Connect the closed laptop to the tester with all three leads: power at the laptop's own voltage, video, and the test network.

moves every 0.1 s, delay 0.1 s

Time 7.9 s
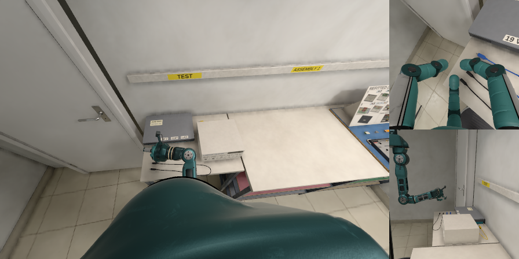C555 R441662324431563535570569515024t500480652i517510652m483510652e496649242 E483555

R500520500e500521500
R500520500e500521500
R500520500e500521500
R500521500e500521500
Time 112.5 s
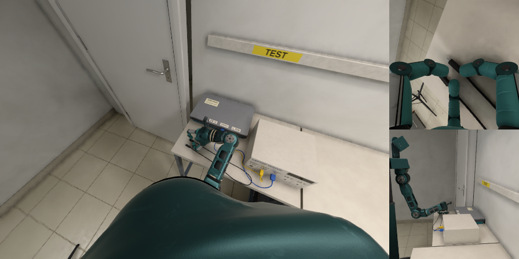C555 R497663342448581527572558462020t500482636i516509636m484509636e509646265 E483555

R500504500
R500504500
R500505500
R500505500
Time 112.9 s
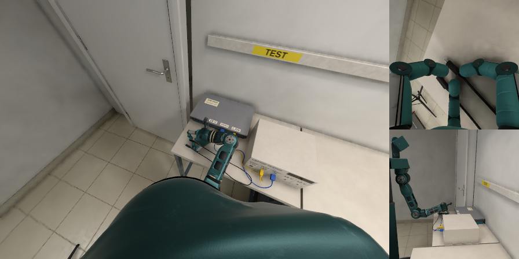C555 R497665342447580528571559463020t500482636i516509636m484509636e508646264 E483555

R500504500
hold
R500502500t500503500i498499500m502499500
Rt500505500i496498500m504498500
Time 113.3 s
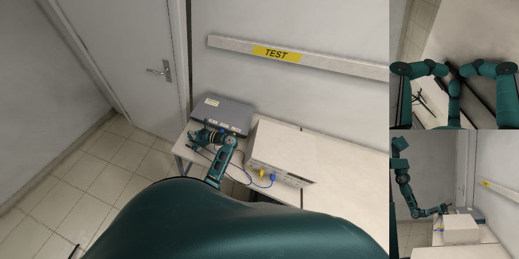C555 R497666342447580528571559463020t500482636i516509636m484509636e508646264 E483555

hold
Rt500504500i496498500m504498500
Rt500504500i496498500m504498500
Rt500504500i496498500m504498500
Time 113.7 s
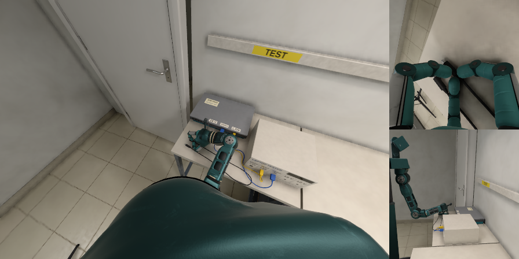C555 R497667342448581528571559463010t500487636i512507636m488507636e508646264 E483555

Rt500504500i496498500m504498500
Rt500504500i501500500m499500500
Rt500500499i497498497m503499497
Rt500501498i495497495m505497495
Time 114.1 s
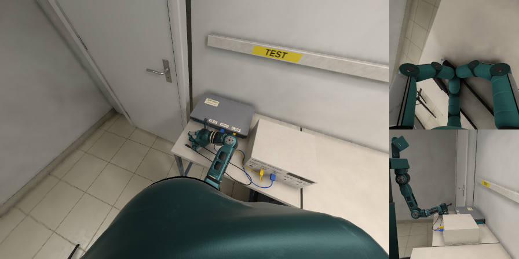C555 R497667342447580528571559463006t500492636i511506637m489506637e508646264 E483555

R500501500t500500499i494497496
R500499500t500502499
R500497500i494496496m506496496
R500494500t500502499i493496495
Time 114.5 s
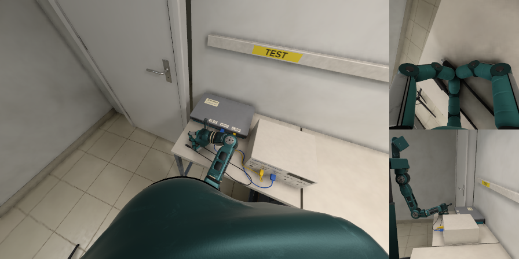C555 R497667342448581527571559463005t500492634i511506637m489506636e508646264 E483555

R500491500i492495494m508496495
R500490500t500503499i492495494m508495495
R500489500
R500489500t500502499
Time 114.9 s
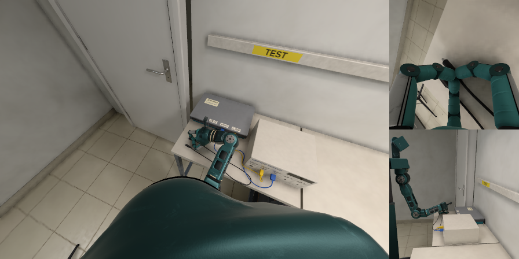C555 R497662342448581528571559463002t500494634i509505636m491505636e509645265 E483555

R500490500t500502499i492495494
R500492500m508495494
R500494500
hold
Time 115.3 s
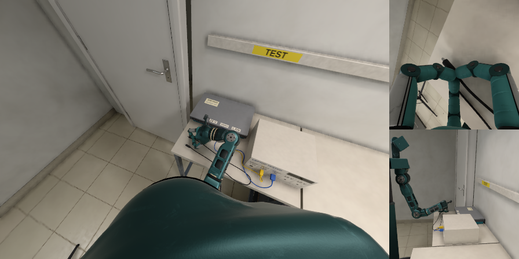C555 R497659342448581528571559463002t500494634i509505637m491505636e509645266 E483555

hold
hold
R504494502506512504500t500504498i490494492m510494492
R509488503512524508500i489494492
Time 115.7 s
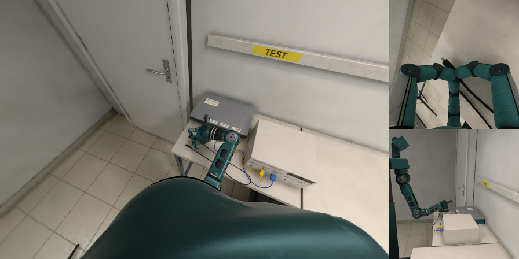C555 R498657343448578534568562460002t500494634i509505637m491505636e508646263 E483555

R511485500515529510500m511494492
R510483498516528511500
R509483498517528511500
R509485500516528511500t500504497i489493491
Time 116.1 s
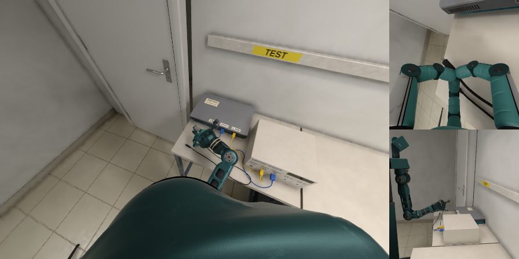C555 R502650344459559570537581454002t500494634i509505637m491505637e497650244 E483555

R507490501513528509500
R505494503510529508500
R504497505508528506500
R504499507506527504500
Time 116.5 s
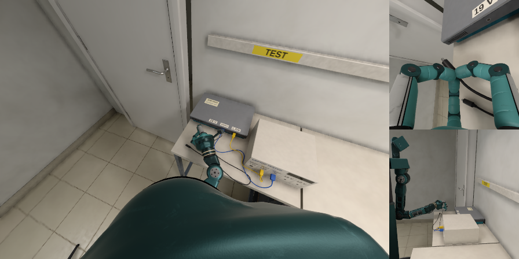C555 R505646345482544588512590458001t500494634i509505637m491505637e490649230 E483555

R505504508501526503500
R507508507497525503500
R509509505494521503500
R509511503491516503500
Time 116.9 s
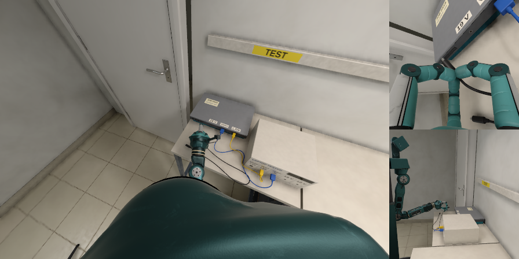C555 R509649348516544588490590457001t500494634i509505637m491505637e495648224 E483555

R509514502490513502500
R513514503488513503500
R518515505484512505500
R517514507484509505500
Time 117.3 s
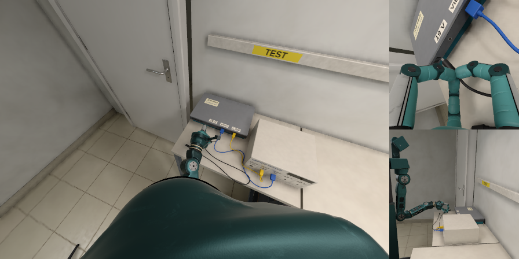C555 R515655349528561574476579444001t500495634i509505637m491505637e496649233 E483555

R514511508487504504500
R509506508492501502500
R506502506496501501500
R503500503
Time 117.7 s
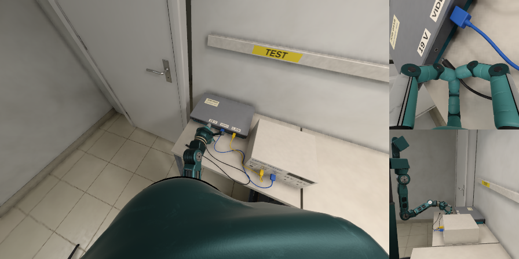C555 R519659352528571564471570435001t500495634i509505637m491505637e495650241 E483555

hold
hold
R501500502
R502500504
R502499506499501500500
